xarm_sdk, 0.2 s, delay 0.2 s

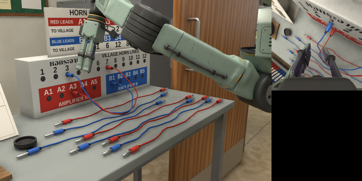R 757 164 174, 3 32 -95, 47 -84 -27, 38. Base. Camera 31 767 324, 62 -74 -25, -77 -64 -1
arm.set_servo_cartesian([756.9, 164.4, 173.9, -164.1, -10.3, 26.5])
arm.set_gripper_position(273)
base.move(0.0, 0.0, 0.0)

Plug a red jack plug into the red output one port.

arm.set_servo_cartesian([752.3, 192.8, 175.0, -169.1, -8.0, 45.2])
